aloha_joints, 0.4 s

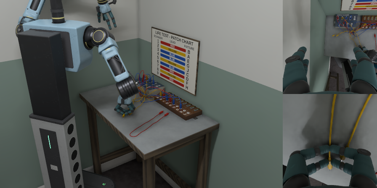R joints -31 38 -15 121 24 -82 112, 226 -265 -5, -7 -1 -100, 15 -99 0, 0, tips 19 -7 108, 19 7 109, -19 9 109, -19 -10 109. L joints 155 -7 -126 80 -32 71 -64, 446 -61 500, 29 2 -96, -51 -84 -17, 112, tips 19 66 131, 19 -66 131, -19 -66 131, -19 66 131. Torso joints 795. Base. Camera -1132 -926 853, 84 34 -43, 37 -93 -2
[2.699, -0.115, -2.205, 1.399, -0.554, 1.244, -1.110, 1.00, 0.019, 0.066, 0.131, 0.019, -0.066, 0.131, -0.019, -0.066, 0.131, -0.019, 0.066, 0.131, -0.537, 0.669, -0.268, 2.114, 0.418, -1.440, 1.952, 0.00, 0.019, -0.007, 0.108, 0.019, 0.007, 0.109, -0.019, 0.009, 0.109, -0.019, -0.010, 0.109, 0.795, 0.000, 0.000, 0.000]

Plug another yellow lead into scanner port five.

[2.699, -0.115, -2.204, 1.400, -0.554, 1.244, -1.110, 1.00, 0.019, 0.066, 0.131, 0.019, -0.066, 0.131, -0.019, -0.066, 0.131, -0.019, 0.066, 0.131, -0.548, 0.678, -0.255, 2.142, 0.425, -1.456, 1.958, 0.00, 0.019, -0.005, 0.107, 0.019, 0.003, 0.106, -0.019, 0.004, 0.106, -0.019, -0.004, 0.106, 0.795, 0.000, 0.000, 0.000]
